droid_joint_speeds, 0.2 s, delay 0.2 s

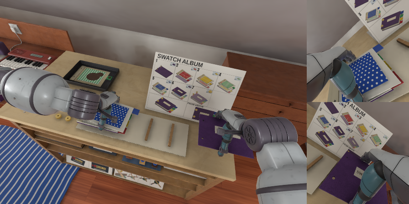R joints 84 73 -54 100 70 -59 17, 757 -478 132, -1 0 -100, 99 15 -1, 119, tips 22 -24 145, 30 140 147, 6 136 151. L joints 104 30 -88 114 36 -98 87, 694 10 67, 1 14 -99, -99 -13 -3, 119, tips 21 22 147, 30 -138 149, 6 -137 151. Torso joints 408. Base. Camera 369 -301 672, 61 19 -77, 37 -92 7

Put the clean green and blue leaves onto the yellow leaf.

[0.00, 0.00, 0.00, 0.00, 0.00, 0.00, 0.00, 0.00, 0.000, 0.000, 0.000, 0.000, 0.000, 0.000, 0.000, 0.000, 0.000, -0.11, 0.12, 0.09, 0.07, -0.04, 0.22, 0.09, 0.00, 0.000, 0.000, 0.000, 0.000, 0.000, 0.000, 0.000, 0.000, 0.000, 0.000, 0.000, 0.000, 0.00]
